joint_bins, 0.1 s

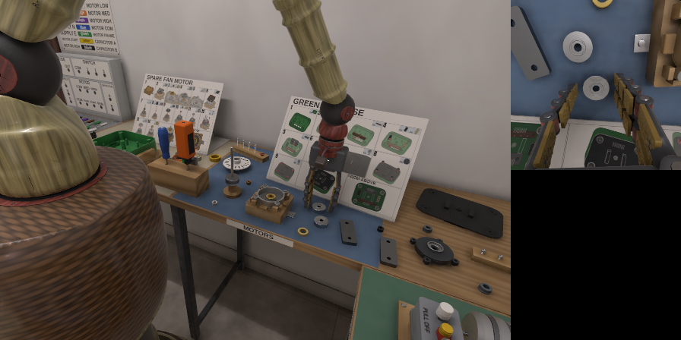R joints 50 34 36 77 1 32 -44, 428 -466 30, 0 1 -100, 11 99 1, 55. Torso joints 287. Base. Camera -242 -489 484, 83 28 -48, 33 -94 3

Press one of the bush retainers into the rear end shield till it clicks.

128 128 128 128 128 128 128 59 128 128 128 128
